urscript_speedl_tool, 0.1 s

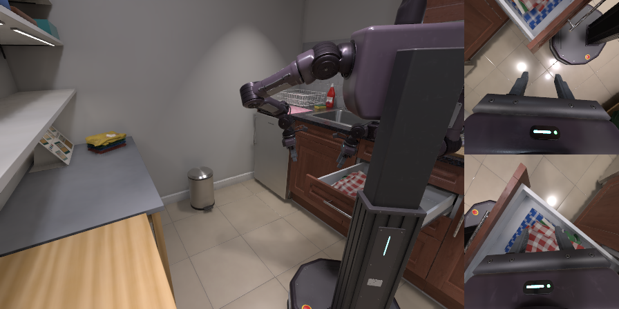R 594 545 1137, -22 96 16, 33 -9 94, 54. L 342 505 1143, 30 95 -9, -29 0 -96, 54. Base. Camera 1356, -1 39 92, 100 2 0

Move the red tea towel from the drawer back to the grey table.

speedl(in_tool([-0.001, -0.004, -0.001, 0.03, 0.00, -0.06]), a=5) # right
rq_move(129) # right
speedl(in_tool([-0.005, 0.003, -0.006, 0.00, 0.00, 0.00]), a=5) # left
rq_move(129) # left
set_base([0.000, 0.000, 0.00])
